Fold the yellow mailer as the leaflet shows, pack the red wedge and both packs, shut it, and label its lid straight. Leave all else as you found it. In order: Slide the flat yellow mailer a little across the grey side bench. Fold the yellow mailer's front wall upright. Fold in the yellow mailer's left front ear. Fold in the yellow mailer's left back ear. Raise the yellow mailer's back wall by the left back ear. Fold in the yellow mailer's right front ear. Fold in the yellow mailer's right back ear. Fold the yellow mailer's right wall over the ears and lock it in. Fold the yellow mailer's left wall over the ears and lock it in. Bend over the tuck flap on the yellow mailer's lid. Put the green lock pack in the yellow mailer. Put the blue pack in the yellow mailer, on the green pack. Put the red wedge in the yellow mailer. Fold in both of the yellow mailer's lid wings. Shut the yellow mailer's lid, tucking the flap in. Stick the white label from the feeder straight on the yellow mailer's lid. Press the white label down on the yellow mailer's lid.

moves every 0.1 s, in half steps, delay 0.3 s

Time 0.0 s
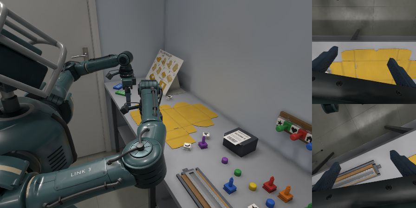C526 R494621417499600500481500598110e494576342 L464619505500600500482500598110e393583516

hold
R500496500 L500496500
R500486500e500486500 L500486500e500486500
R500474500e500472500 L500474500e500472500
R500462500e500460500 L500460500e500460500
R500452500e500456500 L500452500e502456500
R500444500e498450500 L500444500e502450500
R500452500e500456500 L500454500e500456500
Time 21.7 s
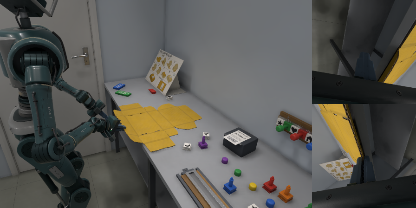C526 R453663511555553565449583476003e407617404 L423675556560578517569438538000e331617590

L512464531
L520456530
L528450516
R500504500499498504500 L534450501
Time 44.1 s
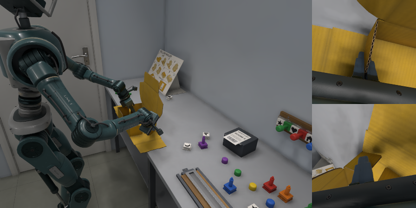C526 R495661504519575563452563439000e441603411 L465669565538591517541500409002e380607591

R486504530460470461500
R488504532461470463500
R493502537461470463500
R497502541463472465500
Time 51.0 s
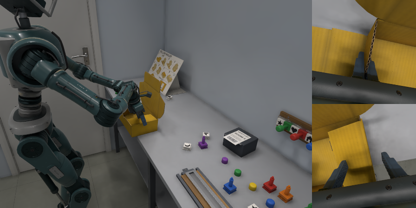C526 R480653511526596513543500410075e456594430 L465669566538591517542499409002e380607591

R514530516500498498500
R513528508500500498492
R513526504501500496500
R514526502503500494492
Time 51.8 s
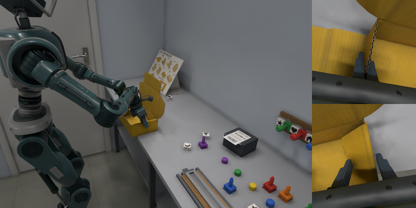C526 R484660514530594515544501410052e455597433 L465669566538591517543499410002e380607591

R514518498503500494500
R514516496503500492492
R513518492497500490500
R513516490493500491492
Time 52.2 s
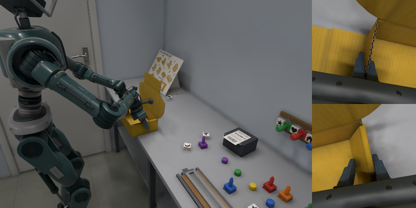C526 R486664514534592517544500410037e454598432 L465669566538591517543499410002e380607591

R509508493493500495500
R505500493496500499492
R505496493
R505494495500500500494
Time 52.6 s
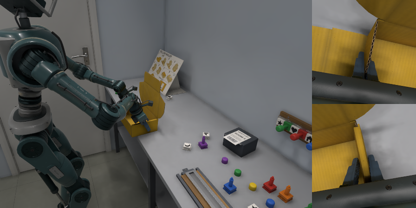C526 R488666512540590515544496410022e453599432 L465669566538591517543499410002e380607591

R506494497
R505494495498502500496
R505494495498502498500
R507496493498502498496
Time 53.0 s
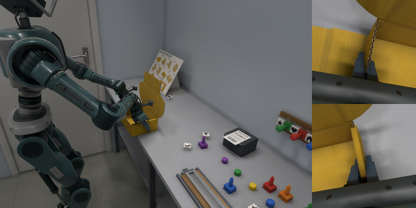C526 R488665511540591515544496410011e454599431 L465669566538591516543498410002e380607591

hold
R507498495
hold
hold
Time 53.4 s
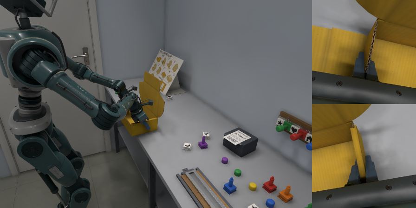C526 R488665511539591516544497410009e454598430 L465669565538591515543497410002e379607591

R507508495496502499508 L495528505505498503508
R507518495
R506526497496502499508 L495528505505498503500
R506530497496502499508
R504536497496502499508
R503540495496502499508
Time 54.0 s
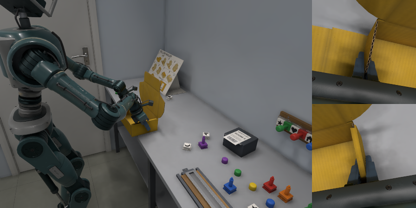C526 R488666511539591516544497410010e453599431 L465669565538591517543499410002e380607590

R502538498
R504540497
R504538497
hold
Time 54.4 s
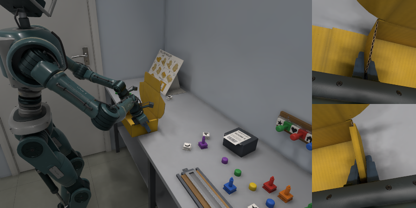C526 R489668511539591515544496410012e453599432 L466669565537591517543499410002e380607590

hold
hold
hold
hold
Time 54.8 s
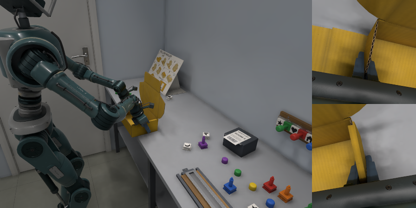C526 R488669511538591515544497410011e453600432 L466669565538591517543499410002e380607590

hold
hold
hold
hold
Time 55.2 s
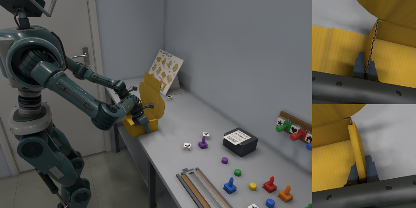C526 R488669511538592515544496410011e453600432 L465669565538591517543499410002e380607590

R506526499499500494492 L495528507500500502492
R506520499
R506518499
hold
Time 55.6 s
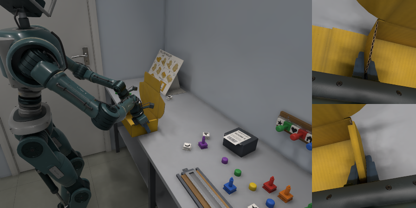C526 R488669511537592514544496410011e453600432 L465669565538591517543499410002e380607590

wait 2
R506526497
R506532497
R506534497
hold
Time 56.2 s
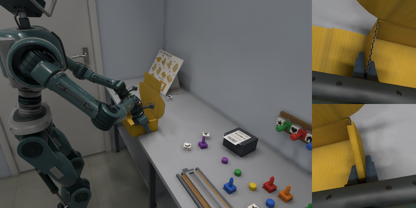C526 R488669511536592516543498410009e453600432 L465669565538591517543499410002e380607590

hold
R506538497495500491508 L495528505501500504508
R506540497
R506542497497500490508
hold
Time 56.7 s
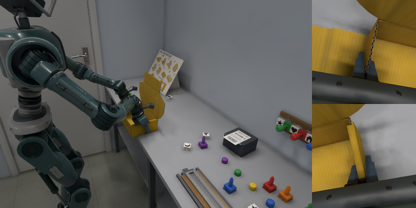C526 R488669511536592516543498410009e453600432 L465669565538591517543499410002e380607590

R506540499497500492508
hold
R506540499
hold
R506538499499502492490 L495528505500498502519
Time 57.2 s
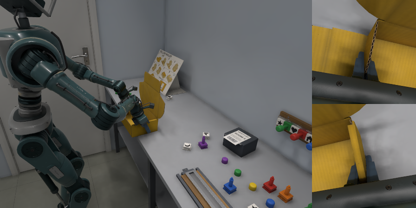C526 R488669511537592515544497410011e453600432 L465669565538591517543499410002e380607590

R504532501 L495524505
R505526503 L495520505
R505524503 L495516509
L493504509
L482474502502500502500
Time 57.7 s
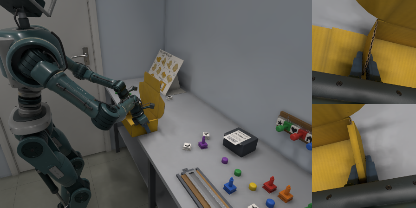C526 R488669511536592515544498410010e453600432 L466669565538591517543499410014e380608590

L475438491502500498528
L465414495505500493500
L460412499508500487500
L459420512511500476500e453492537
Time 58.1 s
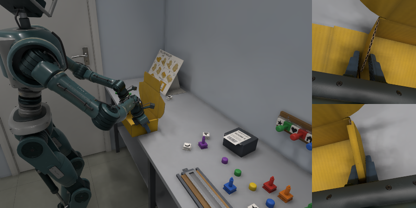C526 R488669512536592516544498410009e453600432 L463667565536592517544500410021e379607592

L465436521514500472500
L478466517509500481500
hold
hold
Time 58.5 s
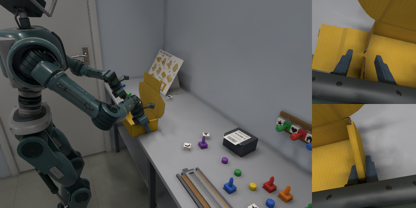C526 R488669512536592516544498410009e453599432 L455649565546586522544500410049e372604599

L504504501
hold
hold
L504504501
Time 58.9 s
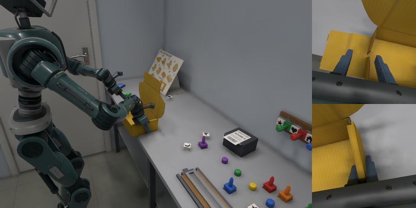C526 R488669512536592516544498410009e453599432 L452644567553581525544500410049e367604602

hold
L504504501
hold
hold
L473514512503500494525
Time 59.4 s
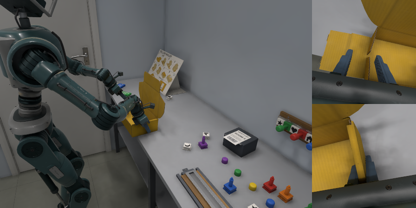C526 R488669512536592516544498410009e453599432 L452644567553581525544500410049e367604602

L441526526506500487500
L412538538510498483500
L399542542511498480500
L391546543511498478500
L395550547511500478500
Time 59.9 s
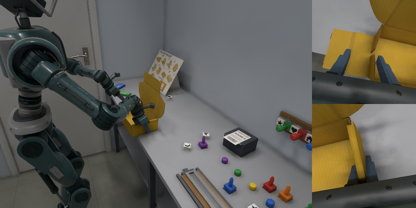C526 R488669512536592516544498410009e453599432 L446646569556578527544500410062e360604605

L420570547511500476500
L448592547511500478500
L478608545511500480500
L504610544510500483500
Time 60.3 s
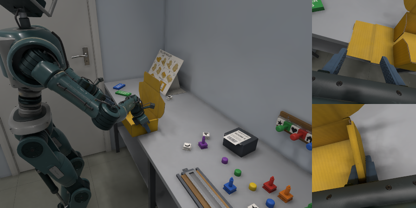C526 R488669512536592516544498410009e453599432 L424655578567566533545500410074e336600610

L536582540506500487500
L558546541503500494500
L564510540
L555484535
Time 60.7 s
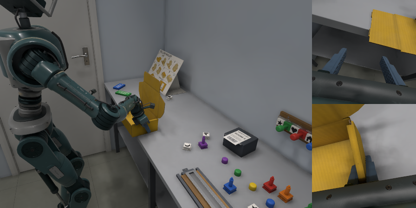C526 R488669512536592516544498410009e453599432 L418676587576553538544500410074e330604606

L532456526498498502500
L508436517497500505500
L501426506497500506500
L504426499497500506500
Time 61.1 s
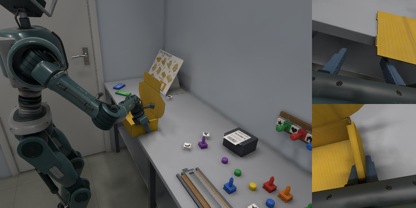C526 R488669512536592516544498410009e453599432 L429680594578550538544500410074e336607604

L511428490491500509500
L514430482488500514500
L520434469484500514500e523470523
R502524498496500488500 L523440459484500514500
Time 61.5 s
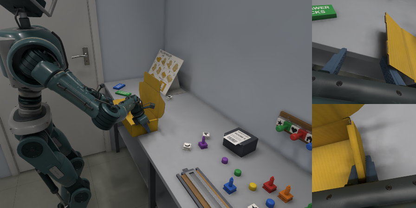C526 R488669512536592516544498410009e453599432 L430666596576554537544500410074e334599610

L526448454482500519500
L529452448481502523500
L531458443480502529500
L532466437479502535500
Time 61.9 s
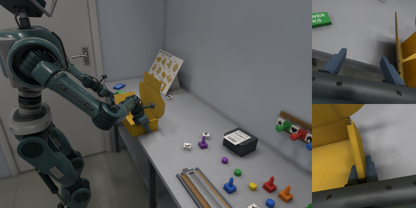C526 R488669512536592516544498410009e453600432 L433652590570564532545495411074e338593615

L533472435480504543500
L533476435482504547500
L535484443489504538500
L536492451494502527500
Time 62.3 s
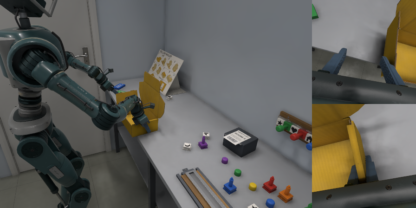C526 R488669512536592516544498410009e453600432 L439642579556580521545492411074e351593615

L535506461497500521500
L537516463498500516500
L538526469499500510500
L539534474
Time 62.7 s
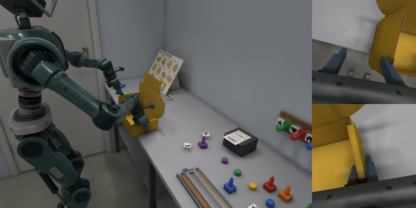C526 R488669512536592516544498410009e453600432 L446639567533593513544497410074e371593609

L534544485502498500500
L531548492
L526544498
L521534503500500498500
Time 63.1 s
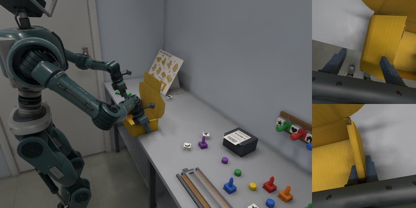C526 R488669512536592516544498410009e453600432 L453643561525596512544500410074e382595601

L511522505
hold
hold
R502524498
